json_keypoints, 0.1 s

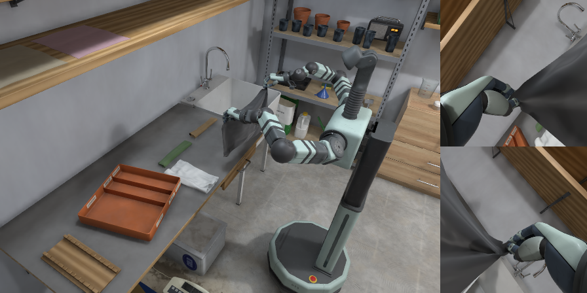R 544 -221 1197, 51 16 -85, 81 25 53, 0, tips 15 45 100, 18 49 106, 5 42 104, -10 40 103. L 557 207 1195, 52 -8 -85, -84 16 -52, 0, tips 12 -44 100, 18 -47 105, 4 -47 104, -11 -43 102. Base. Camera -37 1334 2039, 38 -68 -62, -86 -51 3
{"right": {"points": [482.8, -239.9, 1298.4, 535.6, -223.2, 1191.5, 551.8, -218.2, 1202.1], "thumb": [14.8, 44.8, 100.0], "index": [18.0, 49.1, 106.1], "middle": [5.1, 42.2, 104.1], "ring": [-10.1, 40.2, 102.6]}, "left": {"points": [495.1, 215.9, 1297.2, 548.9, 208.5, 1189.7, 565.7, 205.3, 1200.1], "thumb": [12.2, -44.0, 99.9], "index": [18.2, -46.7, 105.2], "middle": [4.2, -47.0, 103.8], "ring": [-11.0, -42.8, 102.2]}, "base": [0.0, 0.0, 0.000]}

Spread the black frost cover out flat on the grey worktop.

{"right": {"points": [494.9, -231.8, 1295.4, 546.6, -216.0, 1187.8, 562.9, -211.0, 1198.2], "thumb": [17.4, 66.3, 85.2], "index": [16.5, 25.8, 94.6], "middle": [4.5, 34.8, 99.8]}, "left": {"points": [507.8, 224.2, 1291.5, 560.6, 215.9, 1183.5, 577.4, 212.8, 1193.9], "thumb": [17.7, -66.2, 85.1], "index": [15.8, -26.2, 95.0], "middle": [4.2, -39.0, 99.9], "ring": [-10.5, -43.2, 102.2]}, "base": [2.3, 1.8, 0.003]}
